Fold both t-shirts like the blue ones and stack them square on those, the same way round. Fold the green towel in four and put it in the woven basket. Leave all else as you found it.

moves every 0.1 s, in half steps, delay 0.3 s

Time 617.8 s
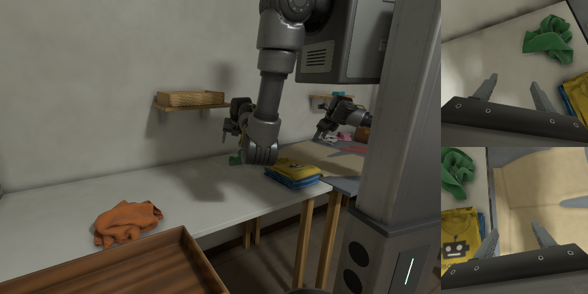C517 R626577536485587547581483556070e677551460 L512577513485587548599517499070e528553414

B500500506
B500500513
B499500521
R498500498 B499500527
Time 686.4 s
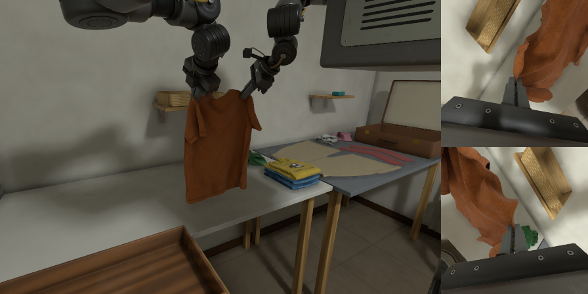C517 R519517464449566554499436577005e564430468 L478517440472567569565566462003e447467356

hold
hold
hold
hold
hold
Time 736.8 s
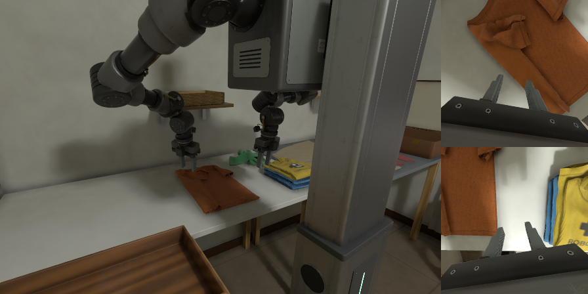C517 R550593482491599507579502561044e602516516 L469594482505596526584510446047e424507425

B502500473
R498500498 L498500496 B501500486
R496500498 L496500496
hold
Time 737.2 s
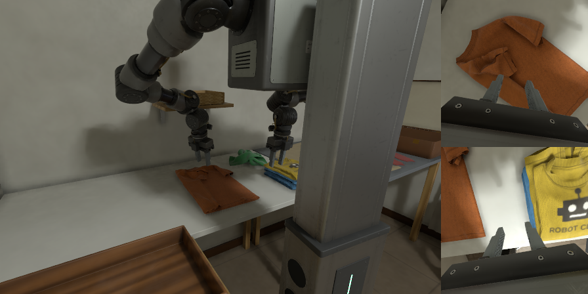C517 R562593484492599508587502550044e617516511 L482594495509596525576510435047e429507443

hold
hold
hold
R494514495502496500500e486500501 L515504507502498498500
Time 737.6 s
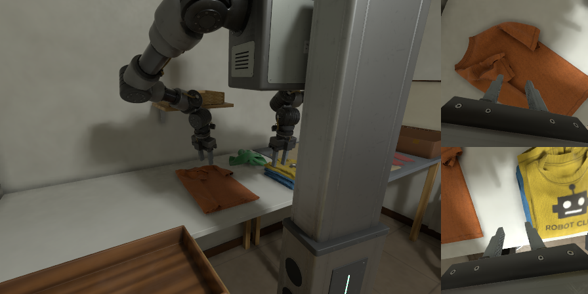C517 R562593484493599509587502549044e617516510 L483594496509596525575510434047e429507444

R481528488502492500500e472500500 L527510516506494497500
R468540483504488498500e450500500 L542516526508492495500
R462546479504488498500e443508493 L547520532510490495500
R457544472504490498500e442522483 L553524536509490493500
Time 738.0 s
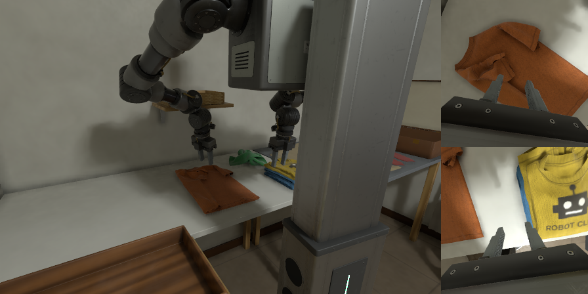C517 R562595483493599509586502550044e614516510 L485595496510596526575510435047e431508444

R455538466500494498500e446528477 L553526536511488493500
R454528460496498498500e443526473 L551528536511488493500
R454524454494504497500e443524471 L547530534509490493500
R451522448494506497500e443524467 L545532536501492492500
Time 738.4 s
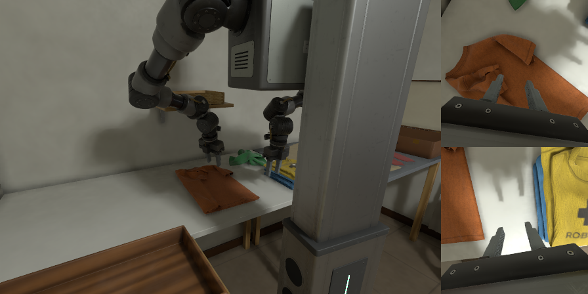C517 R554604478494599511582499557044e602519507 L494599503511594532580511441047e438514447

R453522448492508497500e445524465 L541532539495494492500
R455524448490510497500e449524462 L538536543491494493500
R458526453490512497500 L534538543491494493500
R465522463492510497500 L527530536493496493500
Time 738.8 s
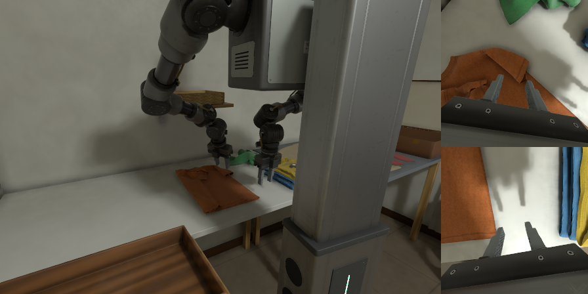C517 R544609469496600507584499555044e591524501 L504606511514592536584508447047e449519450

R476518474494508497500 L518522525496498494500
R487510487 L507510513
R496504494
hold
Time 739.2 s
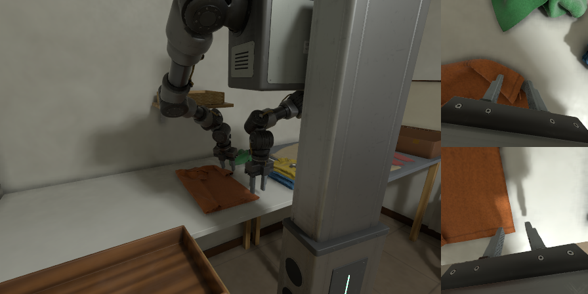C517 R536614460499600501587500548044e583528494 L510613519517593532586501450047e461520455

hold
hold
hold
hold
L500500502
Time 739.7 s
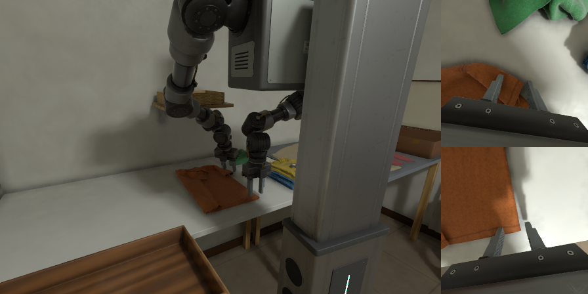C517 R535615459500600500588500547044e583529494 L511613520518593531586500450047e461520455

hold
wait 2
R500504500 L500504500
R498510500 L500510502
R498516500 L500518504
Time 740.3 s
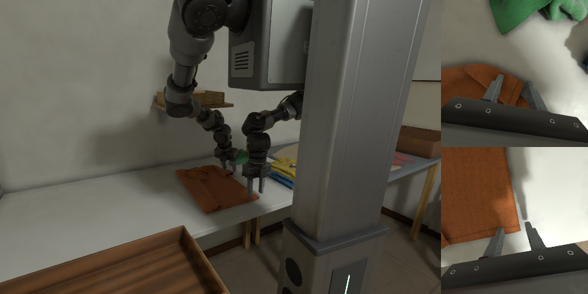C517 R535615459500600500588500547044e583528494 L511614520518593531586500450047e462520456

R496518498 L501520506500500500497
R498516498 L500520504
R498512498500500500495 L500514502498500500494
R498506498 L498508502
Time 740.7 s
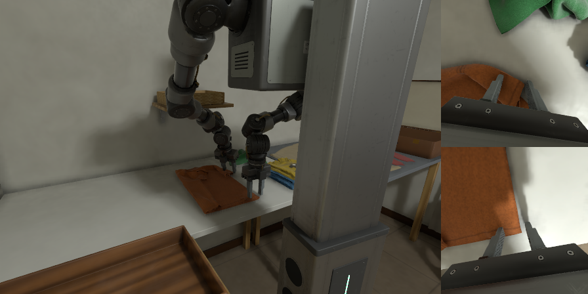C517 R535618459500600500588500547044e583529493 L511617521518593531586500450046e464521456

R496506498500502500491 L498508500500500500495
R498506498 L496508502
R498506498500500498494 L496508502498500498495
R496506498 L494508503
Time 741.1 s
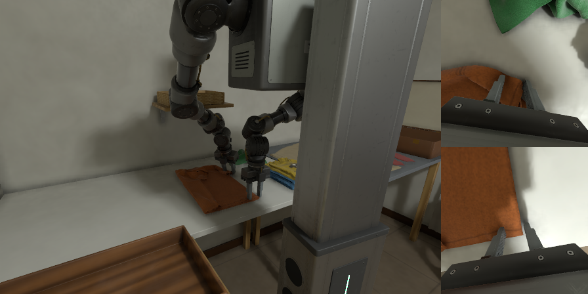C517 R534619458499600500588501547035e583530492 L511617521517593532586501450035e466522456

R496506498500500498496 L494508501498500498494
R496506498 L492508503
R496506498502500500495 L494508501500500500495
R496506498 L492508503
